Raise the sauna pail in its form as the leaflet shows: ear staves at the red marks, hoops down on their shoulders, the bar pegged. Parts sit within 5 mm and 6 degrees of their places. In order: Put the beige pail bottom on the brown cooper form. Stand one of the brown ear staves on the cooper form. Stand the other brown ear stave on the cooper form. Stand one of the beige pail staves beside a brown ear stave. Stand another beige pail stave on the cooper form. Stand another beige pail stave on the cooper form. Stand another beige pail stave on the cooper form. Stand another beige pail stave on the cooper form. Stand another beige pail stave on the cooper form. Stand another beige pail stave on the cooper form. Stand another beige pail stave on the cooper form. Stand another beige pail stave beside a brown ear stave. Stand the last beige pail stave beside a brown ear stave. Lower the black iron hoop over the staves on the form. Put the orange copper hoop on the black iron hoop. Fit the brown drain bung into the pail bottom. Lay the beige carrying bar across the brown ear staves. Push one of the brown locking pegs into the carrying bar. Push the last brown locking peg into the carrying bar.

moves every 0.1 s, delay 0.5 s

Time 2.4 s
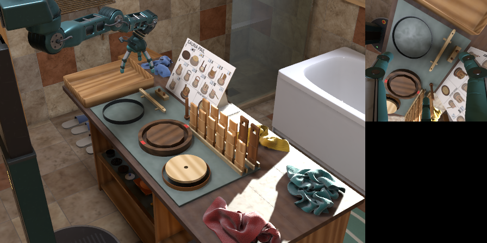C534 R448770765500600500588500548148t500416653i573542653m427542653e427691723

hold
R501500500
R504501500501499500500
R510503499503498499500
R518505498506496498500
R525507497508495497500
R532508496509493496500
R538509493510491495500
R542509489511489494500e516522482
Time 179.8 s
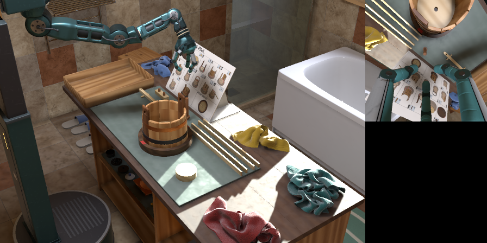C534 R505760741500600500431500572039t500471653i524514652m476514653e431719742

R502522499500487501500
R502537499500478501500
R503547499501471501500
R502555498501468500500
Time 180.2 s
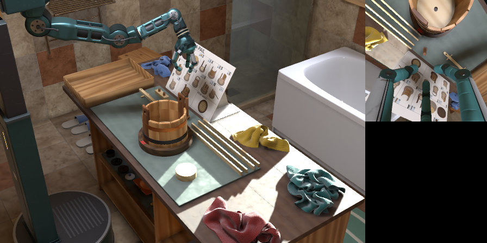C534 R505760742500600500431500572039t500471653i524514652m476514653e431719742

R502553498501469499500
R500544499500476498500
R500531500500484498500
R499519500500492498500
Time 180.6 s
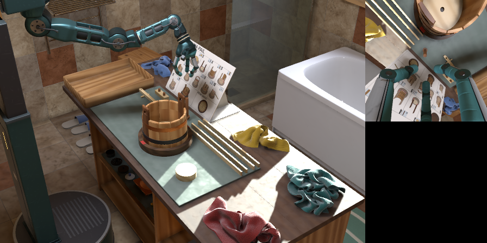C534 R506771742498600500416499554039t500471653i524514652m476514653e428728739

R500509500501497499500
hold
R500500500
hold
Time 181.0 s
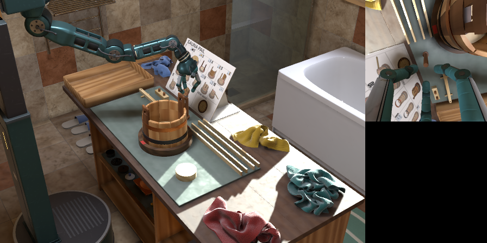C534 R506791741499600500402499518039t500471653i524514652m476514653e424737735

hold
R500508500t500504500i498499501m503498500
R500516500499500500500t500509500i494496501m508496500
R500519499t500513500i490494500m511494500
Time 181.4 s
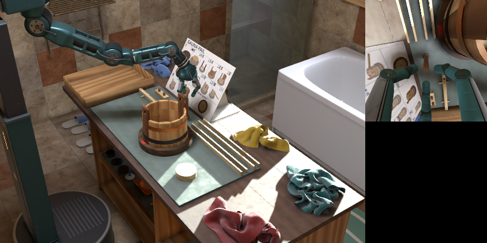C534 R507795741500600500401500513039t500471653i524514652m476514653e423738735

R501516500t500513500i489493500m511494500
R500510499t500504498i495497498m504498498
R500504500t500513494i484491491m516491491
Rt500507497i492495496m508495496
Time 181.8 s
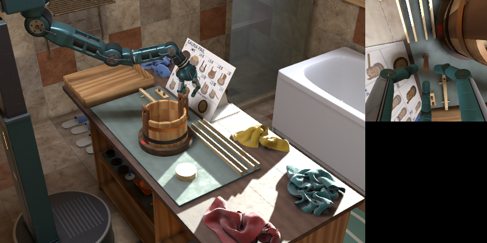C534 R506797741500600500401500513036t500474653i523514653m477513653e423738735

Rt500517492i481489488m520488488
Rt500526484i470482477m531482476
Rt500528482i467481473m533481472
hold
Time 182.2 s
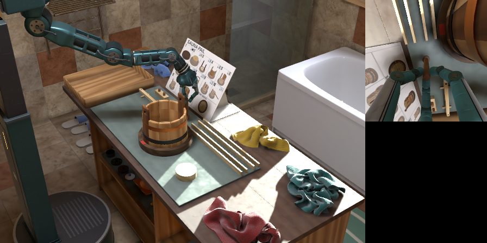C534 R506803741500600500401500513014t500486652i514508652m487507652e424737735

R499498500
R499490500
R499480499500501500500
R496467494501505501500
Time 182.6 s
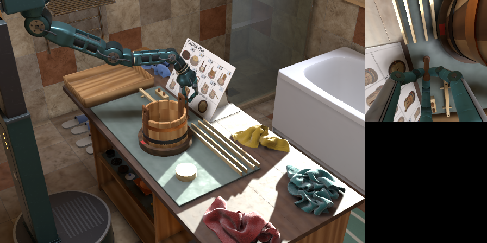C534 R507803741500600500401500513009t500488652i512507651m489506651e424737735

R492458488502510503500
R489449484502514504500
R486444481503516505500
R483443479503517504500
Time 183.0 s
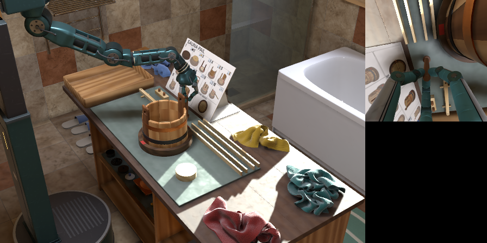C534 R506797741500600500401500514009t500488652i512507651m489506651e423738735

R481446477502518503500
R480456477501517503500
R480466475500515503500
R481479474499514503500
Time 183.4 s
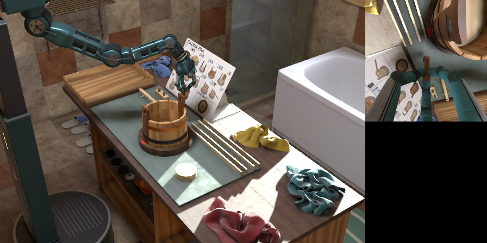C534 R502779735496600503405495531009t500488652i512507651m489506651e424737732

R482491472498514502500
R483506471497514501500
R484518471496514501500
R486531470496514500500
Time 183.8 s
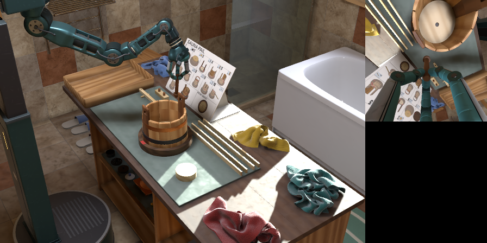C534 R494760725494600507415492552009t500488652i512507651m489506651e426735728

R487541470496515498500
R487547473497513497500
R489546478497511497500
R493538485498508497500
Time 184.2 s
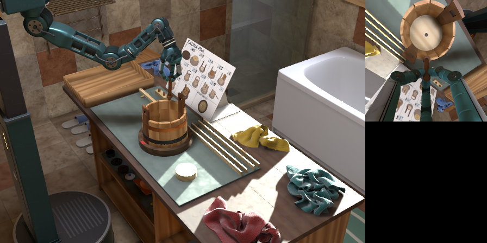C534 R487761713494600504428493569009t500488652i512507651m489506651e423739724

R495528491499505498500
R497516496
R499508498
R500503500499500500500
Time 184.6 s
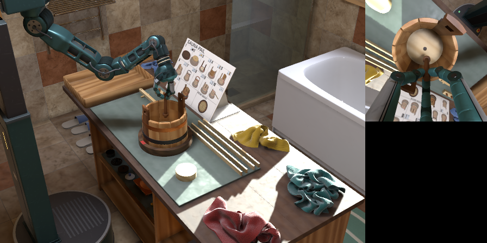C534 R482779701498600501442498582009t500488652i512507651m489506651e414751720

hold
hold
hold
R501505500
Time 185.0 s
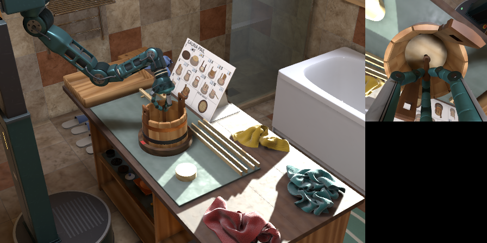C534 R481788699500600500446500584009t500488652i512507651m489506651e410755720

R501511500500500499500
R500513500
R500510500
R500509500
R500510500
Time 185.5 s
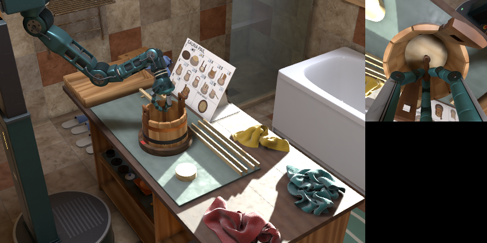C534 R481788699500600499446501584009t500488652i512507651m489506651e410755720

R499512500
R499515500
R499517501
R499519501
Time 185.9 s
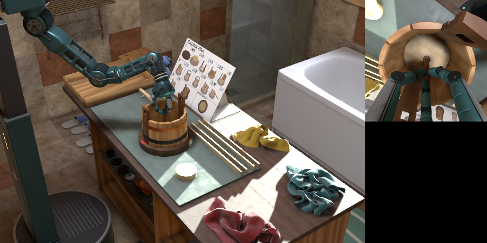C534 R481793699501600499446501584009t500488652i512507651m489506651e409756720

hold
R499513500
R499507501
R499503501
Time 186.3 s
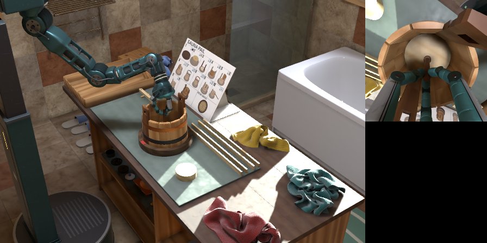C534 R481793698502600499446502584009t500489651i512507651m489506651e409757720

R500502500
R500502500
hold
hold
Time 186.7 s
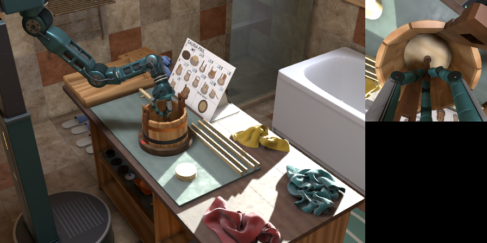C534 R481794698502600499446502584009t500489651i512507651m489506651e408757720

Rt500515492i482489489m518489488
Rt500499500i499500500m501500500
Ri501500500m499500500
Rt500499500m499501500
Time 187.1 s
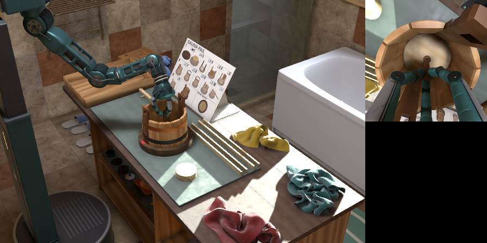C534 R481794698501600499446501584009t500488651i512507651m489506651e408757720

Rt500499499i501501499m499501499
R500499500t500498499i502501499m499501499
R500489500t500490500i508505500m492504500
R500479501t500487501i510506501m490506501
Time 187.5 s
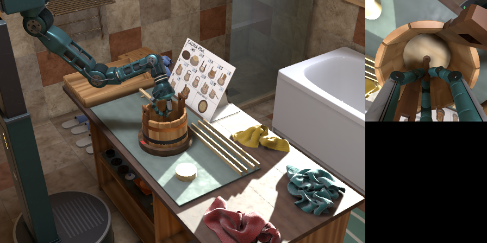C534 R481794699501600499446501584012t500486652i513508652m488507652e408757720

R500476506502504498500t500490501i507504501
R500477514505510495500
R502480524509517491500
R503484533512523489500
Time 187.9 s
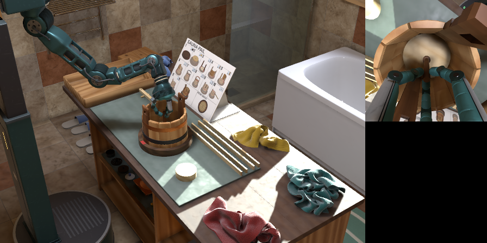C534 R481793699501600499446501584019t500483651i516509651m485509651e409757720

R506489539514528488500
R510492540515530487500
R513496539515531487500
R515500538515531487500
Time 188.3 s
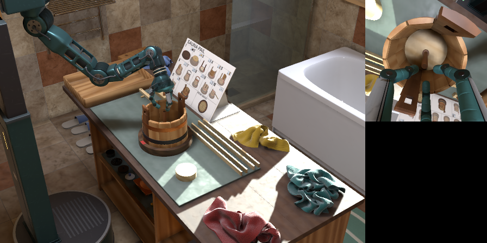C534 R481784704508599506458498591037t500473652i523513652m477514652e410755721

R516504535515530488500
R515508532515530489500
R513511528514530491500
R512514526514530493500
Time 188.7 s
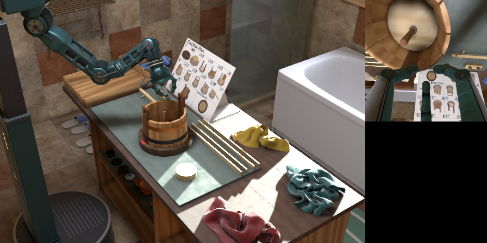C534 R486780721532593518497482598038t500473652i523513652m476514652e410756727

R511516524514530494500
R508518521513531495500
R505519518513532497500
R502519517514532499500
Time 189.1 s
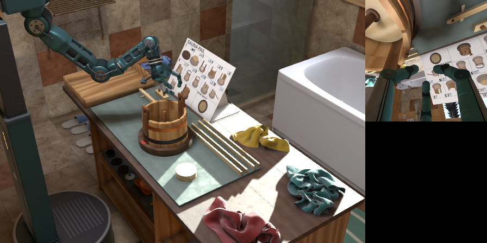C534 R493783736556581516538458582038t500473652i523513652m476514652e408757733

R499519515514533501500
R496518513514534503500
R494517512515534504500
R492516511515534505500
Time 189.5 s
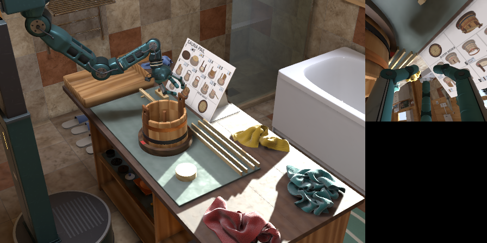C534 R496790744564576506563443554038t500473652i523513652m476514652e408756738

R491515510514534507500
R490514509514534508500
R488514508514533509500
R488514507514533509500
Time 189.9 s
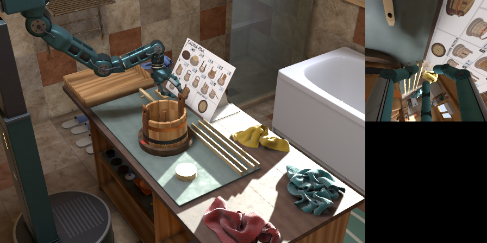C534 R494798750561579490580440506038t500473652i523513652m476514652e410754740

R488513507514533509500
R488513507514533509500
R488513506515533510500
R488514506515533511500
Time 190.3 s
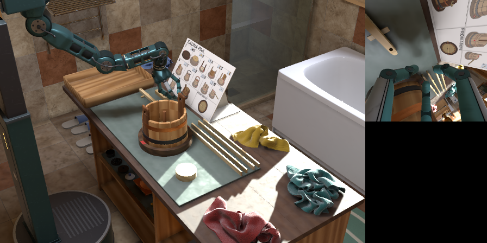C534 R489804754544588481576453455038t500473652i523513652m476514652e414750741

R488514505513531511500
R489515504512528510500
R492513503510522507500
R495510502507516505500
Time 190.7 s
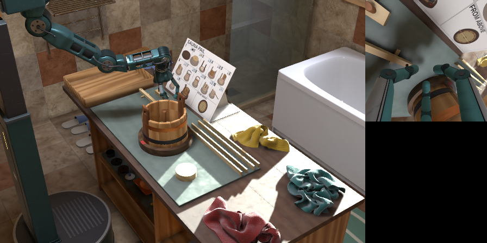C534 R484810757522596484549475417038t500473652i523513652m476514652e415749738

R496507502504509503500
R498504501502505501500
R499502500
hold
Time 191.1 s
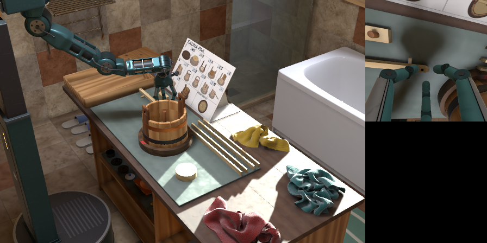C534 R479816759503600496514496401038t500473652i523513652m476514652e414750735

hold
hold
R500509500
R500518500
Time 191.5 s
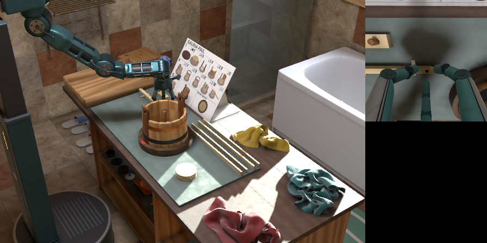C534 R477818759500600500504500400038t500473652i523513652m476514652e413752734

R500521500
R500518500
R500511499
hold
hold
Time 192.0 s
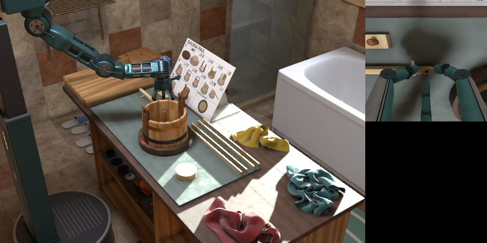C534 R477822759500600500504500400038t500473652i523513652m476514652e414751734

R499500500
hold
Rt500502500i499499500m502499500
Rt500508500i494496500m507496500
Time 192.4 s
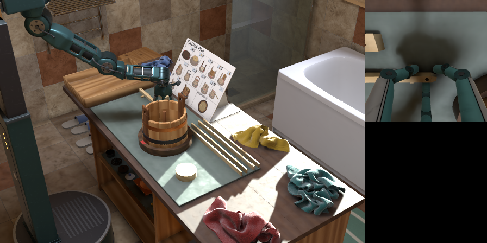C534 R478827759500600500504500400038t500473652i523513652m476514652e416748734

Rt500512500i491495500m510494500
Rt500511500i491495500m510494500
Rt500503499i496498499m505497498
Rt500507495i491495494m512493492
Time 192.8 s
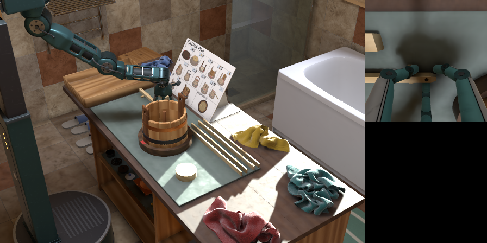C534 R477827759500600500504500400038t500473652i523513652m476514652e416749734

Rt500513492i484491489m519489487
Rt500513493i484491490m520489488
Rt500510495i486492492m520488488
Rt500507496i487493493m520489488
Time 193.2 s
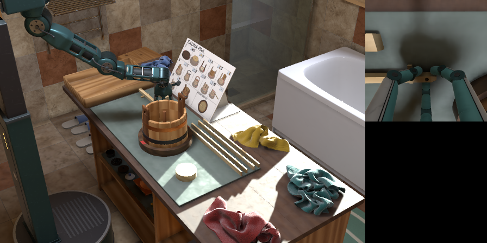C534 R477827759500600500504500400020t500483653i516509653m483510654e416749734

Ri488494493
Rt500506497i488494493
Ri488495493
Ri487495494m521488488
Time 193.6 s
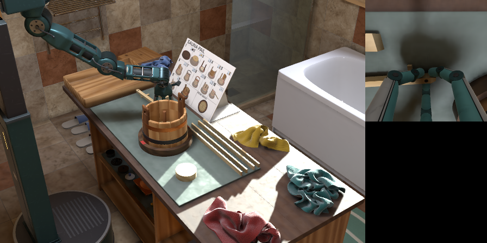C534 R477827759500600500504500400015t500488649i512507649m483510652e416749734

Ri487495493
R500499500i487496493
R500495500i487496493e501494500
R500487500i487496493m521488487e501486500
R500479500i487497494e500480500
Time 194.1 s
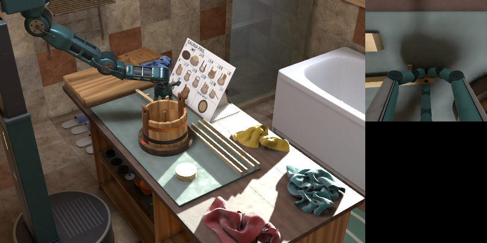C534 R477827759500600500504500400014t500488649i512507649m483510652e416749734

R499474500t499505497i487497494e498480499
R499472500t499505497i487498494e498480499
R500474500t499505498i487498494e499479499
R500478500t499505498i487498494m522488487e501477500
R500485500t499505498i486499494m522488487e504474500
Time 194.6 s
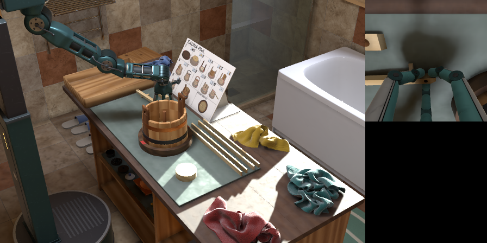C534 R478822759500600500504500400014t500488649i512507649m483510652e416744734

Rt499505497i487499494m522488486
R500499500501500500500t499505497i487499494m522488486
Rt499505497i487499494m522488486
R500499500t499505498i487500494m522488486
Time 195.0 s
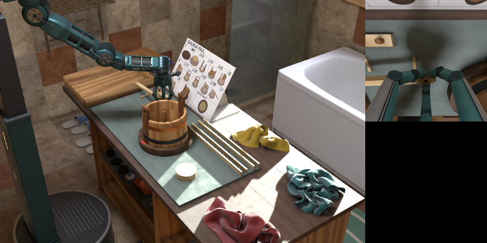C534 R477811759500600500504500400014t500488649i512507649m483510652e415735734

Rt499504498i487500495m522488486
R498499499t499504498i487500495m522488486
R492496493500502502500t499504498i487500495m523488486
R484492486500505503500t499504498i486500495m523488486
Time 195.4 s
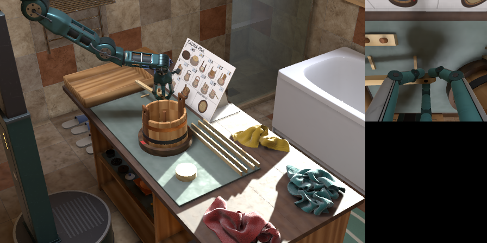C534 R478810759500600500504500400014t500488649i512507649m483510652e416731734

R476488480500508503500t499504498i486501494m523488485
R469485476499510502500t499504498i486501494m523488485
R463482471499512501500t499504498i486501494m523488485
R458480467499514501500t499504498i487501495m523488485
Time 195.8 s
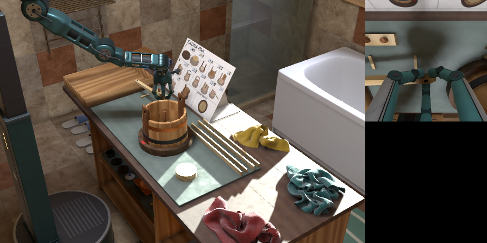C534 R476809758499600500503500400015t500487649i512507649m483510652e414734733

R455480463499516501500t499504498i487502495m523488485
R455482460499517500500t499503498i487502495m523488485
R456485455499517500500t499503499i487502495m523488485
R459489452499518501500t499503499i487502496m523488485
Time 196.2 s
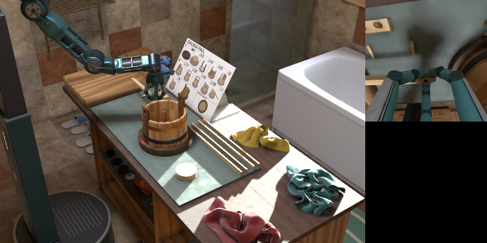C534 R464803748497600500490500401014t500487649i512507649m483510652e398748728

R462493449500519501500t499503499i487502496m523488485
R463495447500519501500t499503498i487502495m523488484
R465497446500520501500t499503499i487502495m523488485
R466497445500520502500t499503499i487502495m523488485
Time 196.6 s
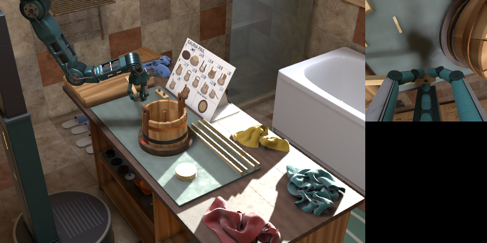C534 R446796731497600500466499406015t500487649i512507649m483510652e379758722

R467498444501520502500t499503498i487502495m523488485
R468497443501521501500t499504498i487502495m523488485
R469496442500522502500t499503498i487502495m523488485
R471495441500522503500t499503499i487502495m523488485
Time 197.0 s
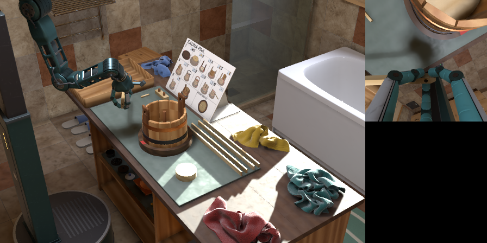C534 R430793709497600501442499419015t500487650i512507649m483510651e366761719

R473493440501522504500t499503499i487502495m523488485
R476490440502523504500t499503498i487502495m523488485
R480487442503524505500t499504498i487502495m523488485
R484485445503524506500t499504498i487502495m523488485
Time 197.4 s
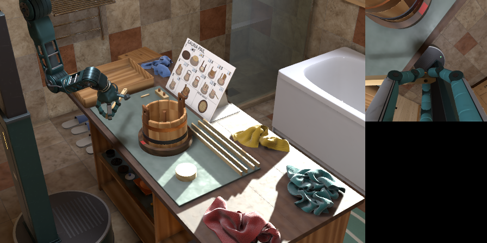C534 R416792686496600504420499440015t500487650i512507649m483510651e362761715

R490487456503521505500t499503499i487502495m523488485
R495490469502516503500t499503499i487502495m523488485
R498494483501510502500t499503498i487502495m523488485
R500496492500505501500t499504498i487502495m523488485
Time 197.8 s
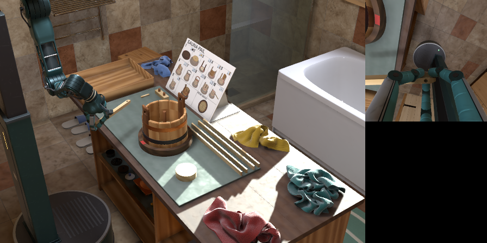C534 R406788662492599510405496469015t500487649i512507649m483510651e364758702

Rt499504498i487502495m523488485
R500499499t499503499i487502495m523488485
R500500500500500500500t499503499i487502495m523488485
Rt499503498i487502495m523488485
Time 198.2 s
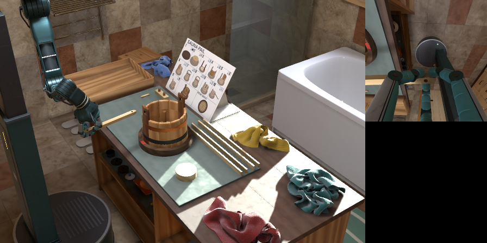C534 R403784648490598516401491493015t500487650i512507649m483510651e366754691

Rt499504498i487502495m523488485
R501500500499501499500t499504498i487502495m523488485
R502500501498502498500t499503499i487502495m523488485
R503500502496502496500t499503499i487502495m523488485
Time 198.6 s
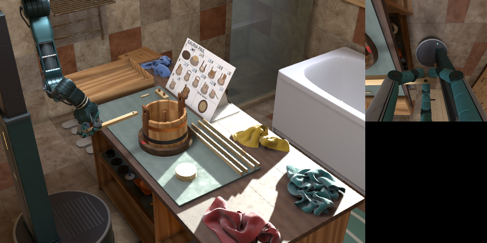C534 R403783647490598516401490495015t500487650i512507649m483510651e367753691

R504501503495503495500t499503498i487502495m523488485
R503501503495504495500t499504498i487502495m523488485
R503501502495504495500t499504498i487502495m523488485
R504500502496503496500t499503499i487502495m523488485
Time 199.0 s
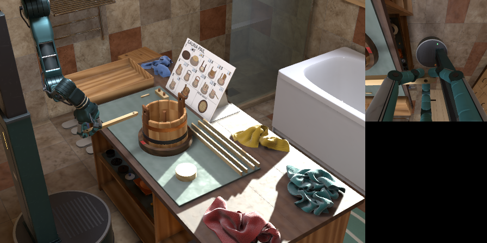C534 R404783647491598515400492496015t500487650i512507649m483510651e366754691

R504500503498502497500t499503499i487502495m523488485
R507500504t499504498i487502495m523488485
R509500506t498504498i487502495m523488485
R510500506t498504498i487502495m523488485
